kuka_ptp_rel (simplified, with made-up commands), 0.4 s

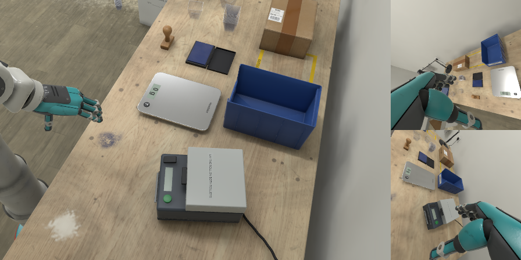R joints -16 66 49 130 74 -93 20, 257 -303 355, 0 0 -100, 100 0 0, 63, tips 10 -8 81, 14 69 82, 3 70 83, -8 70 80, -19 69 68. L joints 124 -7 -83 37 -99 91 -137, 416 -33 523, 0 0 -100, -100 0 0, 63, tips 10 8 81, 14 -69 82, 3 -70 83, -8 -70 80, -19 -69 68. Torso joints 593. Camera 266 -670 810, 30 48 -83, 89 -45 6

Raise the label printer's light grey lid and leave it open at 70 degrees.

R: PTP_REL {A1 5.47, A2 -3.23, A3 -2.89, A4 0.45, A5 -1.96, A6 -3.47, A7 -1.46}
L: PTP_REL {A1 0.73, A2 2.34, A3 -2.65, A4 5.12, A5 2.54, A6 -0.79, A7 2.94}
SET_torso({t1 -38.3})
